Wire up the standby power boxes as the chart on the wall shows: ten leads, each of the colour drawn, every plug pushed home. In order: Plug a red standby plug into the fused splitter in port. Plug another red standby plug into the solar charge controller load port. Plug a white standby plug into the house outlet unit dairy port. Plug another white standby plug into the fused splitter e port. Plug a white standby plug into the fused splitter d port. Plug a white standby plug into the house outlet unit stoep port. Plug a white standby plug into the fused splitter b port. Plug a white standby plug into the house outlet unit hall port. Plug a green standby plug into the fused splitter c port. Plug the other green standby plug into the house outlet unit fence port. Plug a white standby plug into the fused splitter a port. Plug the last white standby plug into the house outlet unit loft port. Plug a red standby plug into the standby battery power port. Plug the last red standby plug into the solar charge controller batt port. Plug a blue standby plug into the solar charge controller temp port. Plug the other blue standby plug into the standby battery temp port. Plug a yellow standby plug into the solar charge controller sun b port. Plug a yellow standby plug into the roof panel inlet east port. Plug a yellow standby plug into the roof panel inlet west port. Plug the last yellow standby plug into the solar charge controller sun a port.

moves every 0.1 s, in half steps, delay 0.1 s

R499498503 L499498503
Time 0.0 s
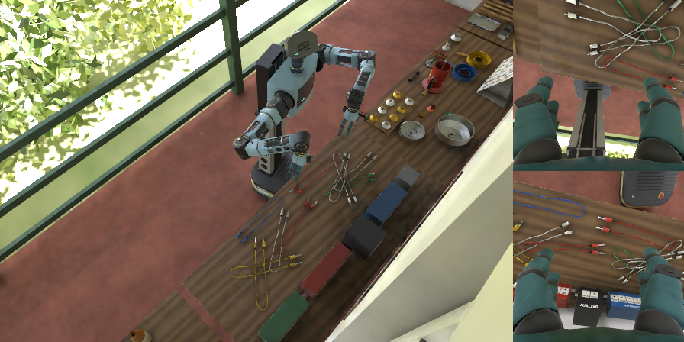C558 R534870489500600500554500584112t519434631i519566631m481566631r481434631e467848508 L602873554500600500446500416112t519566631i519434631m481434631r481566631e627828626

R499492503 L499494503
R499480503e502482499 L499480503e499482498
R499460503e502462499 L499460503e499464498
R499444503e502448499 L499444503e499448498
R499438506e502442499 L499438506e499442498
R499440506e500442500 L499442506e499442498
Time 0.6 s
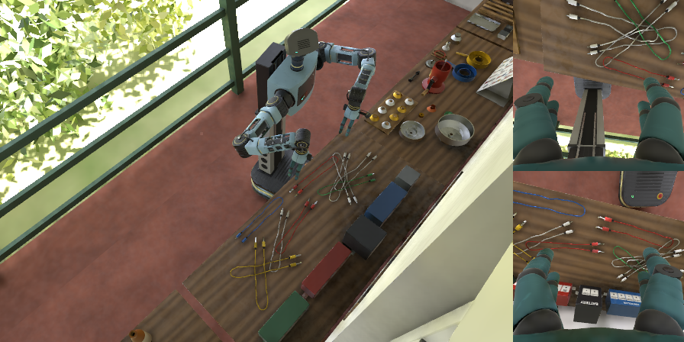C558 R534865489500600500554500584112t519434631i519566631m481566631r481434631e468843507 L602867554500600500446500416112t519566631i519434631m481434631r481566631e627823626

R499454503e498448501 L499454503e499450498
R499472503
L499488503
hold
hold
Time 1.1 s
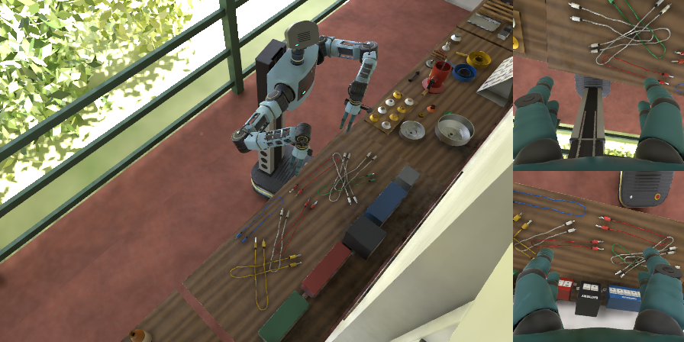C558 R534857489500600500554500584112t519434631i519566631m481566631r481434631e467835507 L602859554500600500446500416112t519566631i519434631m481434631r481566631e627814626

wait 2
R503498505499498498500
R512500507499494498500
R521500510499490496500
R532500515499484496500
R539500519498480494500e522498485 Le499498498
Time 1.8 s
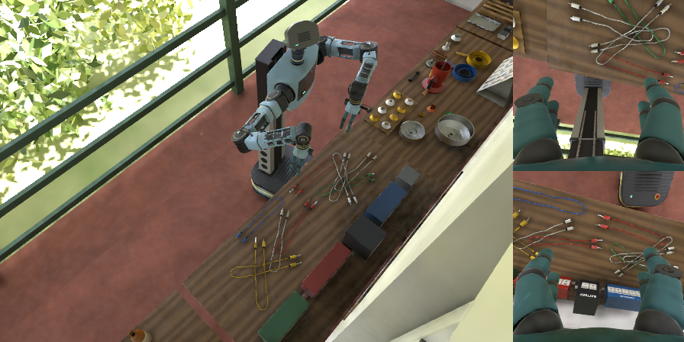C558 R535857490501600500551500586112t519434631i519566631m481566631r481434631e468834507 L602859554500600500446500416112t519566631i519434631m481434631r481566631e627814626

R547500524498476494500e526498485
R552498528497472492500e527492482
R556498530497468492500e529486483 Le501502497
R557496531494466492500e529480483
R556492533492466491500
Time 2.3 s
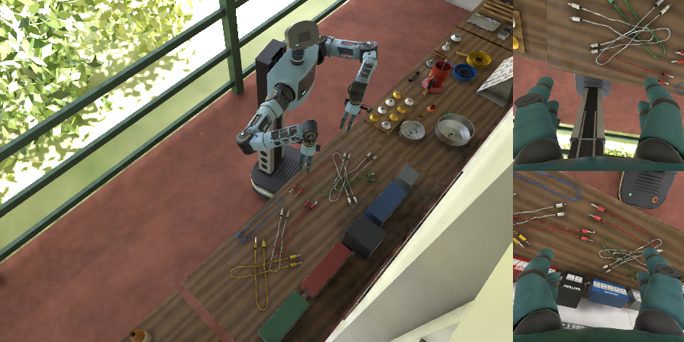C558 R545857494505600499536499593112t519434631i519566631m481566631r481434631e473833504 L602859554500600500446500416112t519566631i519434631m481434631r481566631e627814626

R553490532490466492500
R546490529488466493500e525464490
R537490523486468497500e518464495
R528490517486472497500e513464498
R516490509484476498500e495434513
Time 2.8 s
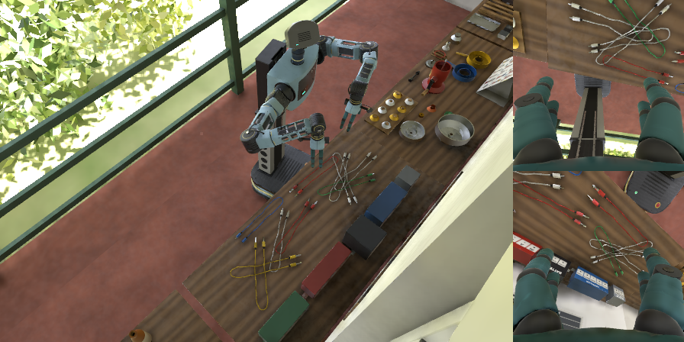C558 R556856499509599494513505599112t519434631i519566631m481566631r481434631e478826501 L602859554500600500446500416112t519566631i519434631m481434631r481566631e627814626

R504488499483480497500e478428524
R488488489485486496500e461430536
R473490477487494495500e451442542
R462492472490500492500e446460546
R456494470492504491500e442468551
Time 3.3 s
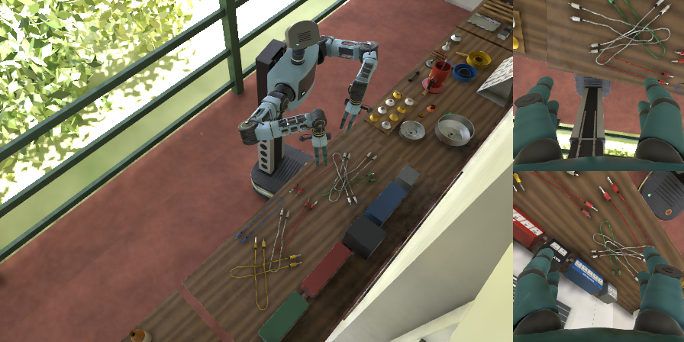C558 R557854498513598485499515599112t519434631i519566631m481566631r481434631e475815505 L602859554500600500446500416112t519566631i519434631m481434631r481566631e627814626

R453498469494508487500e438482554
R449500471499510484500e436498555
R449504474501512480500e436514555
R451508477504512478500e438526554
R454512482508512476500e442538551
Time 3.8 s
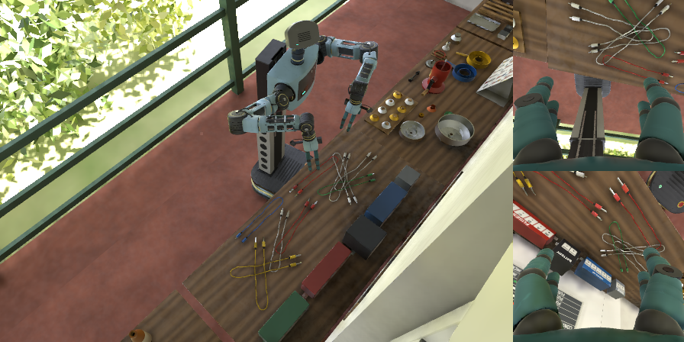C558 R548854491521596482505518598112t519434631i519566631m481566631r481434631e462811516 L602859554500600500446500416112t519566631i519434631m481434631r481566631e627814626

R463516488509510474500e446548546
R469518494510508472500e455550545
R480518499510508472500e461556538
R487518502508506473500e471558532
R492516506509504474500e477554527
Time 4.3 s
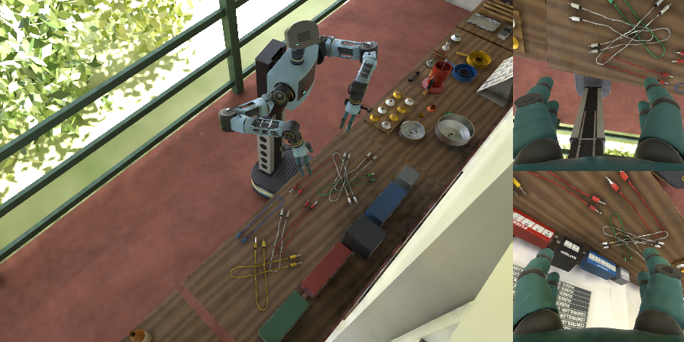C558 R541857488538591486515510598112t519434631i519566631m481566631r481434631e451820527 L602859554500600500446500416112t519566631i519434631m481434631r481566631e627814626

R497514507509504477500e482544524
R500512507507502481500e488538518
R500508507505502487500e491534511
R502504506503500491500
hold
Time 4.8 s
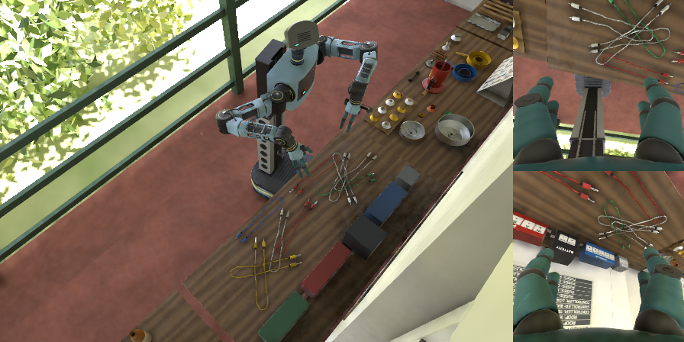C558 R541860489551585489518502598112t519434631i519566631m481566631r481434631e447829531 L602859554500600500446500416112t519566631i519434631m481434631r481566631e627814626

R501500504501500497500
hold
hold
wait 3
R499496506
hold
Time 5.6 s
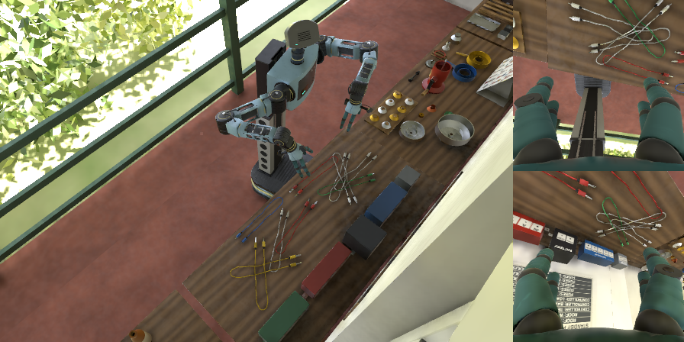C558 R541860489554584490518500598112t519434631i519566631m481566631r481434631e447831532 L602859554500600500446500416112t519566631i519434631m481434631r481566631e627814626

hold
R498498504
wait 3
L498498504
L492500506499504506500
L483500507497508514500e504504507
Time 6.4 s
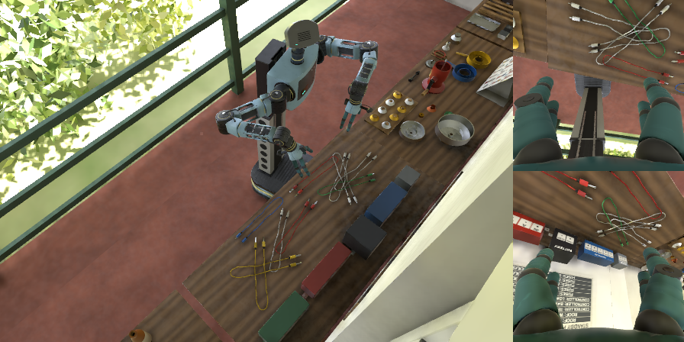C558 R541860490554584490518500598112t519434631i519566631m481566631r481434631e447831532 L602859554500600500446500416112t519566631i519434631m481434631r481566631e627814626

L470502508495516525500e508502516
L456500513491522537500e513502523
L443494516487526549500e518502531
L432484517482528560500e522504540
L423470518475528570500e525506544
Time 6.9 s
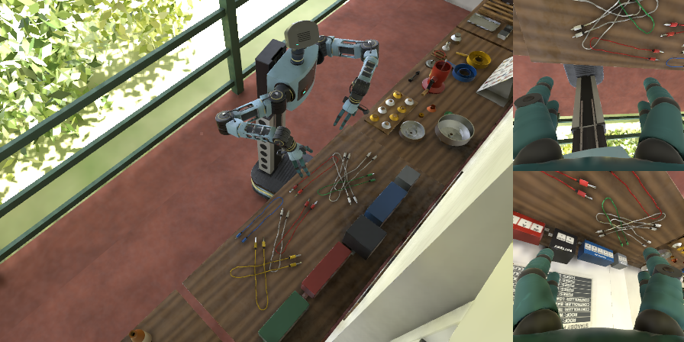C558 R541860490554584490518500598112t519434631i519566631m481566631r481434631e447831532 L594859555478597497438483424112t519566631i519434631m481434631r481566631e629815629

L417452517467526580500e527506554
L417430513457520587500e529510560
L427406506449510592500e529512568
L447384497444496596500e527512576
L478364488439478596500e525516584
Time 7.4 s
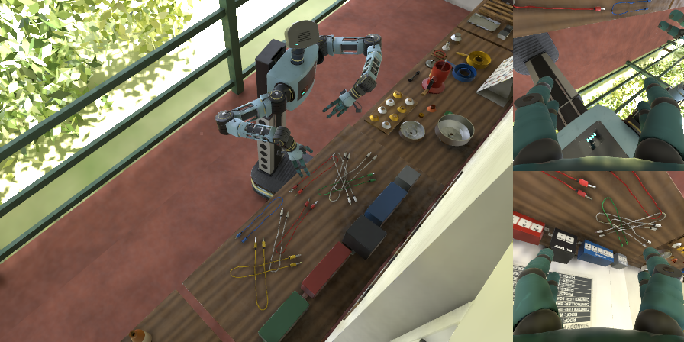C558 R541860490554584490518500598112t519434631i519566631m481566631r481434631e447831532 L576846557429567481451433445112t519566631i519434631m481434631r481566631e635815640

L516356477437460593500e523518591
L561360469441440588500e519522596
L606380465451420578500e514524599
L651414466466404568500e508526605
L687460478489392558500e500524608
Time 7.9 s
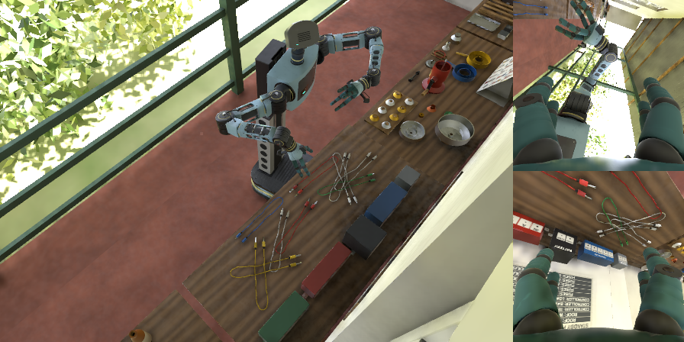C558 R541860490554584490518500598112t519434631i519566631m481566631r481434631e447832532 L584818550421503438516405475112t519566631i519434631m481434631r481566631e639818658

L727508504511384553500e492530624
L770550550537376555500e477534641
L792580612554374562500e456538664
L779600674564382570500e435542672
L736608722562396574500e412540667
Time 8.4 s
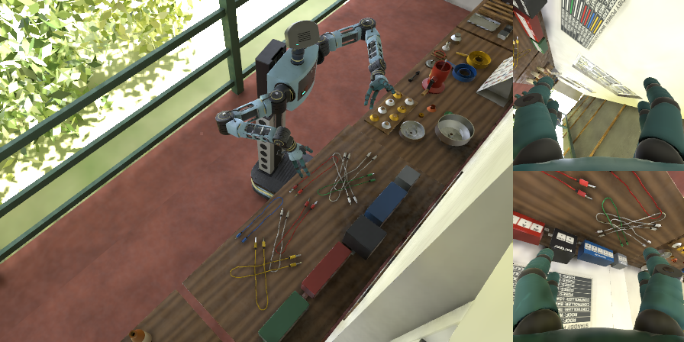C558 R541860489554584490518500598112t519434631i519566631m481566631r481434631e447832532 L636822556494498400563423498112t519566631i519434631m481434631r481566631e636823684

L679608748557410575500e396536657
L625604758549422573500
L577596754542430570500
L535586746537436566500
L501576731534444561500e367508582
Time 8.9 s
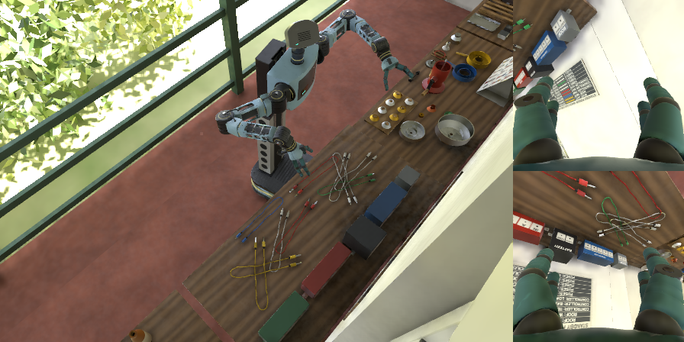C558 R541860490554584490518500598112t519434631i519566631m481566631r481434631e447831532 L669843605540542419589460523112t519566631i519434631m481434631r481566631e616830715

L473566711532450558500
L453556688528456553500
L439546664526462550500
L434538638521468546500
L436528616517474539500
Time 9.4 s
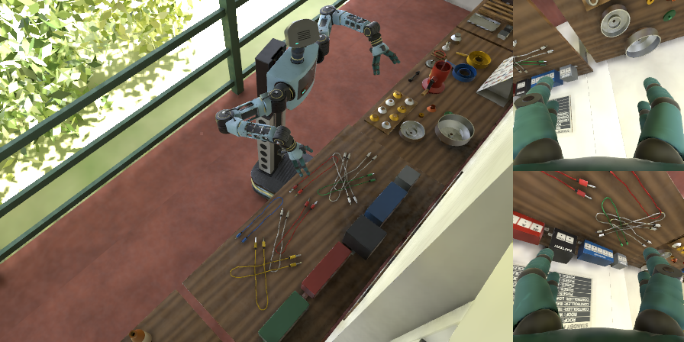C558 R541860490554584490518500598112t519434631i519566631m481566631r481434631e447830532 L663856645541571444587487547112t519566631i519434631m481434631r481566631e589832729

Re499500498 L442520592515480533500e426478509
L450514570512486525500e443478505
L463510549511490519500e461478502
L476506528506494513500
L488502515
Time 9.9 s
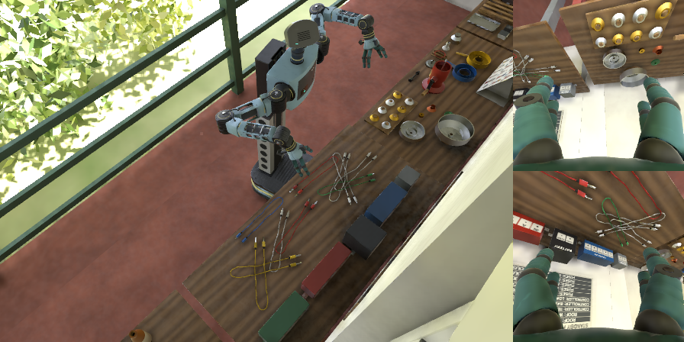C558 R541860490554584490518500598112t519434631i519566631m481566631r481434631e447831532 L652860662533583455582499557112t519566631i519434631m481434631r481566631e574829731

hold
hold
hold
hold
B500499500
B501494498
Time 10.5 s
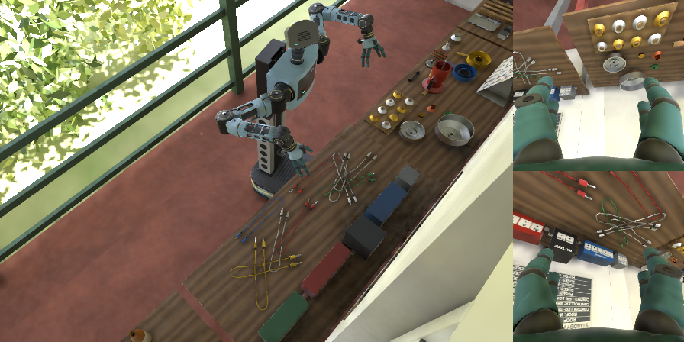C558 R541860490554584490518500598112t519434631i519566631m481566631r481434631e447831532 L651860663531584456582500558112t519566631i519434631m481434631r481566631e573829731

B503486496
B505478494
B507469491
B508461489
B509454487
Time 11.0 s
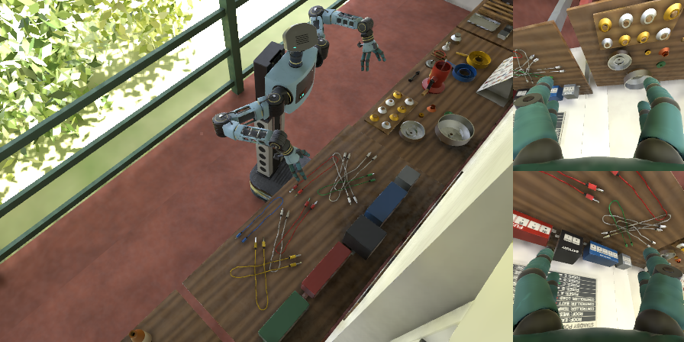C558 R535860482553584489520501598112t519434631i519566631m481566631r481434631e442831525 L649860652530584455583500556112t519566631i519434631m481434631r481566631e572829721

B510448485
B511443484
B512439483
B513436482
B513434481
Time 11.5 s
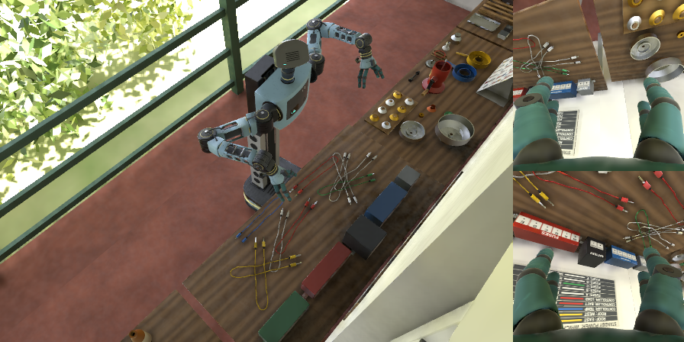C558 R516860454553584486525500597112t519434631i519566631m481566631r481434631e425831502 L639860618528584453586500551112t519566631i519434631m481434631r481566631e566829691

B513434481
B513434482
B513436482
B512439483
B511443484
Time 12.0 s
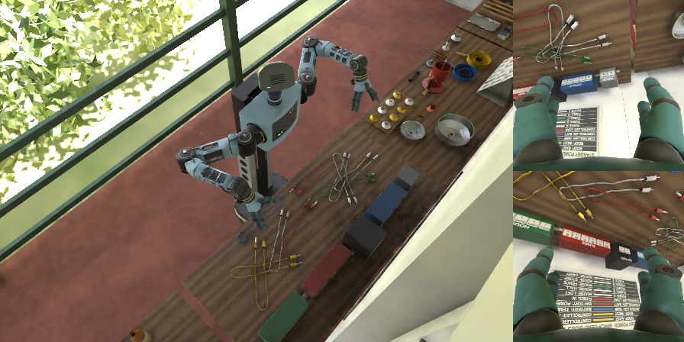C558 R490860420552584482532500595112t519434631i519566631m481566631r481434631e403831476 L624860575525584452589500545112t519566631i519434631m481434631r481566631e557829654

B510448485
B509454487
B508460489
L502502506 B507468491
B505476493
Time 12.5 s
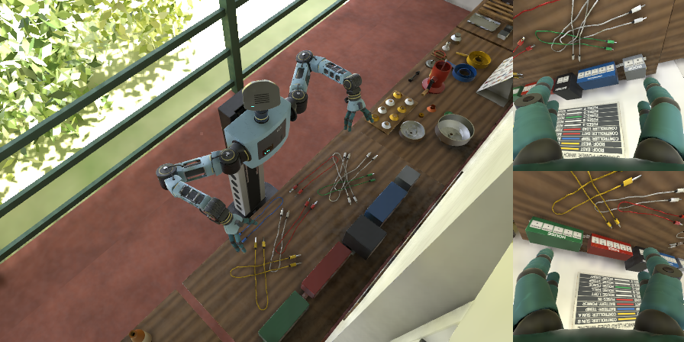C558 R469860397551584480537500593112t519434631i519566631m481566631r481434631e385831457 L611860544522584451591500540112t519566631i519434631m481434631r481566631e548829627

B503485496
hold
hold
hold
hold
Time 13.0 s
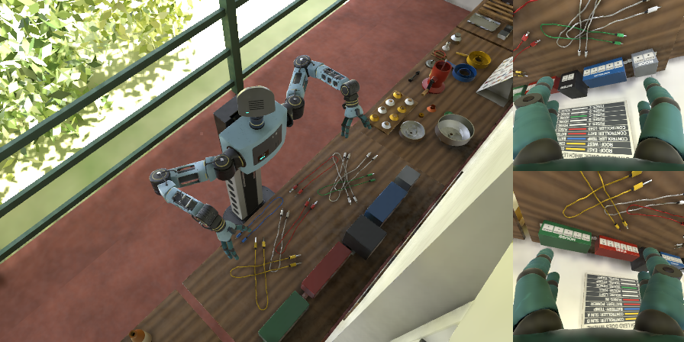C558 R463860391550584479538500592112t519434631i519566631m481566631r481434631e380831452 L607860536521584450592500539112t519566631i519434631m481434631r481566631e546829620

hold
R498502497
hold
hold
hold
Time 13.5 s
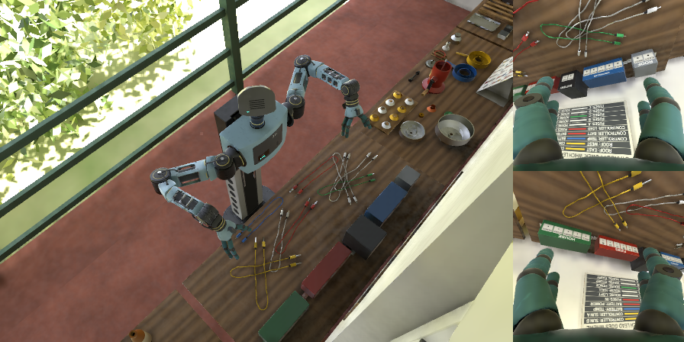C558 R463860391550584479538500592112t519434631i519566631m481566631r481434631e380831452 L607860537521584450592500539112t519566631i519434631m481434631r481566631e546829620

R496498505501488504500t500511500i500490500m500490500r500510500 L496500505504512502500t500489500i500511500m500511500r500489500
R493500507503474508500t500512500i500488500m500488500r500512500 L493498507507526503500t500488500i500512500m500512500r500488500
R490500507504454514500t500511500i500489500m500489500r500511500 L492498510514546503500t500489500i500511500m500511500r500489500
R490500507503438519500t500502500i500495501m500495501r500505501 L492498510519562504500t500497501i500505501m500505501r500495501
R491498508501424523500t500513501i500480501m500479501r500520501 L494500509524576503500t500487501i500521501m500521501r500479501
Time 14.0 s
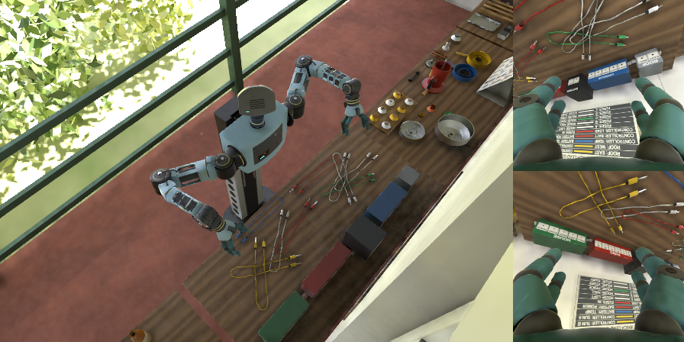C558 R462860392549586486527500596093t519446631i519555632m481555632r481445632e381831450 L607860538515586451596500528093t519554631i519445631m481445631r481555631e548829620

R493498507501416526500t500503500i500495500m500495500r500505500 L494500509527584501500t500496500i500507501m500507501r500494501
R492498510497412528500t500512500i500482500m500482500r500518500 L492500510528588498500t500487500i500519500m500519500r500481500
R492500510495414528500t500495499i500508498m500508498r500492498 L491498511527586494500t500506499i500491498m500491498r500509498
R491498511492422524500t500494499 L489498509523578492500r500510498
R489500512493436519500 L488498511519564492500
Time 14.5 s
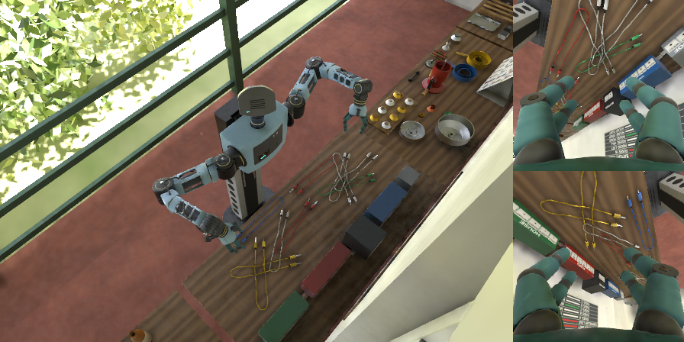C558 R460860394534594510470501596069t519455632i519541633m481541633r481459633e386829437 L605860540490594466596500472067t519544632i519460633m481460633r481540633e561828615

R487498516495456513500 L486498514513544494500
R483500518496474508500 L483498518508526497500
R487498516i500501500r500499500 L486498514
Rm500501500
hold
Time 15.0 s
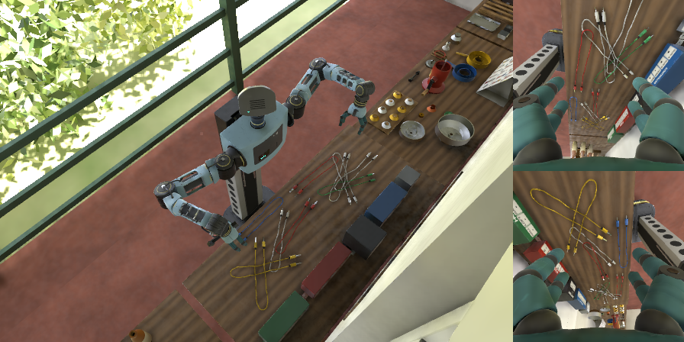C558 R458860397521597515443500582087t519448631i519552631m481551631r481448631e388829434 L602860543485597479583500444088t519552631i519448631m481448631r481552631e564828613

R498500501 L498500501
hold
hold
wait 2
R497500499 L498498504
hold
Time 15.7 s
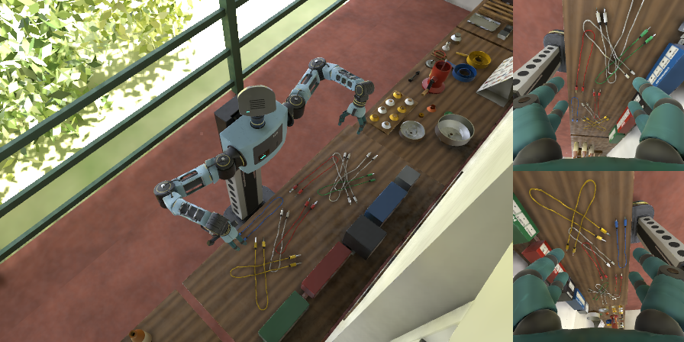C558 R458860398521597515442500582088t519448631i519552631m481552631r481448631e388829434 L602860543485597479582500443088t519552631i519448631m481448631r481552631e564828613

hold
hold
hold
R514516503t500512500i500488500m500488500r500512500
R531534503i500487500r500513500
R554560505498504504500t500512500i500488500m500488500r500512500
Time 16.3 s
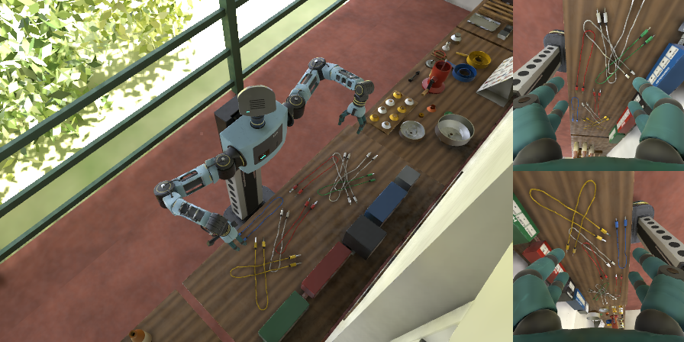C558 R458861397521597515442500582083t519451631i519550631m481550631r481450631e388829434 L601860544485597479582500443088t519552631i519448631m481448631r481552631e564828613

R573578504496510505500t500512500i500488500m500488500r500512500
R587596504492514510500t500512500i500488500m500488500r500512500
R597606507491520511500t500512500i500488500m500488500r500512500
R602612508490522514500t500503500i500496500m500496500r500504500
R605612509488524515500t500512497i500482496m500482496r500518496
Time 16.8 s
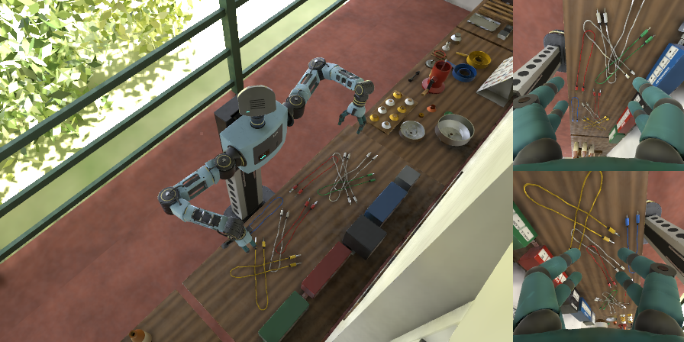C558 R472877398516598511448499585043t519471631i519531631m481531631r481469631e395829425 L601860544485597479582500443088t519552631i519448631m481448631r481552631e564828613

R605614509490524517500t500504499i500495499m500495499r500505499
R607614508490524517500t500513496i500481494m500481494r500519494e615536420
R608614510490524517500t500497502i500503502m500503502r500497502e629544430
R607614508490524517500i500505502m500505502r500495502e637546442
R605614509491524516500t500494502
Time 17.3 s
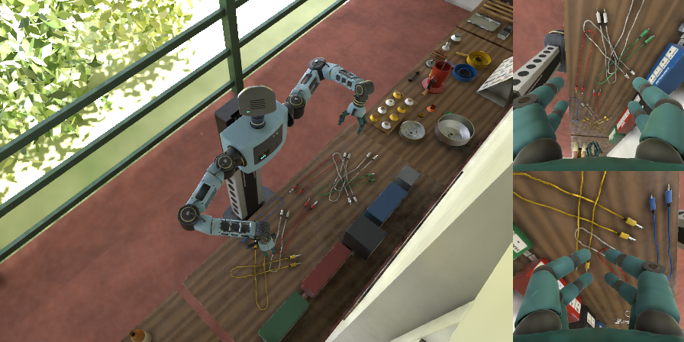C558 R493900399505600504462498593017t519482629i519515628m481516628r481485628e416836408 L602860544485597479582500443088t519552631i519448631m481448631r481552631e564828613

R602612508492520513500
R588604509494514509500
R569590506496508505500
R548568504
R531548503497502499500
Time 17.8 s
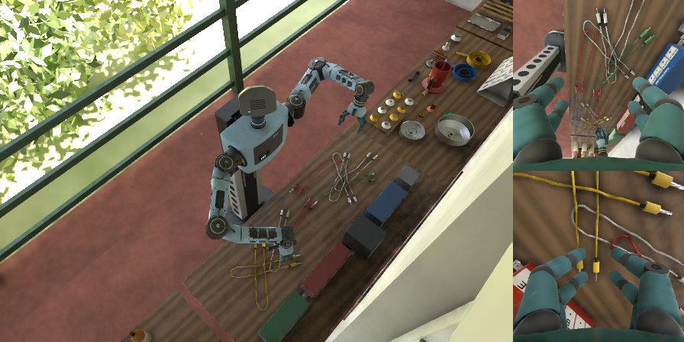C558 R511920400495600500474499597031t519476631i519523631m481523631r481477631e441846402 L602860544485597479582500443088t519552631i519448631m481448631r481552631e564828613

R516528502
R506514501
hold
hold
hold
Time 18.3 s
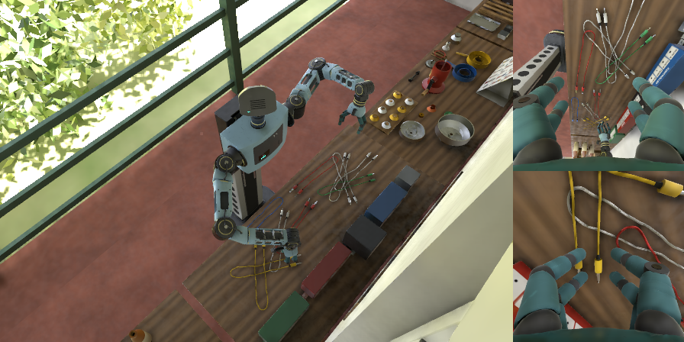C558 R517928400495600499475500597031t519476631i519523631m481524631r481477631e447849403 L602860544485597479582500443088t519552631i519448631m481448631r481552631e564828613

R500508500
R501516502t500505499i500492498m500492498r500508498
R502526503t500503500i500498500m500497500r500502500
R502532503t500507498i500489497m500489497r500511497
R502538503t500500501i500500501m500500501r500500501
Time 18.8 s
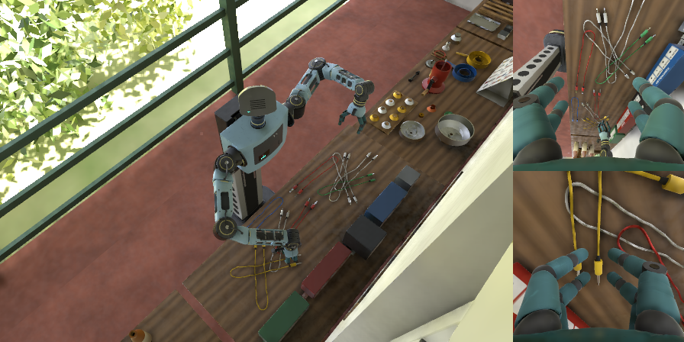C558 R517931400495600499475500597024t519480631i519520630m481519630r481480630e448850403 L602860544485597479582500443088t519552631i519448631m481448631r481552631e564828613

R501538502i500502501m500503501r500498501
R500534500t500497501
R498528501i500503501r500497501
R498520501
R498512501
